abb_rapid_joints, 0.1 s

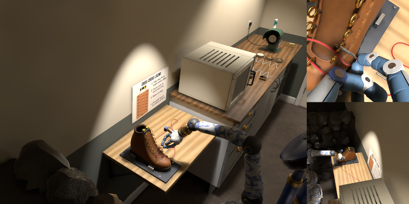R joints 20 9 13 93 21 44 73, 619 -17 917, 60 19 -77, 3 -97 -22, 13, tips 0 28 100, 7 4 146, -7 3 146. Torso joints 257. Base. Camera 121 1125 2038, 38 -75 -54, -87 -48 5
MoveAbsJ [20.4,9.2,12.7,93.0,20.9,43.6,73.3], vmax, fine, tool0;
g_MoveTo 13.0;
Set_thumb [0.0,28.1,100.4];
Set_index [7.0,4.0,146.2];
Set_middle [-6.7,3.1,145.9];
Set_torso [256.9];
Set_base [0.0,0.0,0.0];

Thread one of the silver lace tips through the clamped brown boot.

MoveAbsJ [20.2,10.5,12.8,93.2,21.0,42.2,72.9], vmax, fine, tool0;
g_MoveTo 11.2;
Set_thumb [0.0,28.0,100.5];
Set_index [5.2,3.2,145.4];
Set_middle [-5.4,3.2,145.4];
Set_base [-0.1,0.0,0.0];
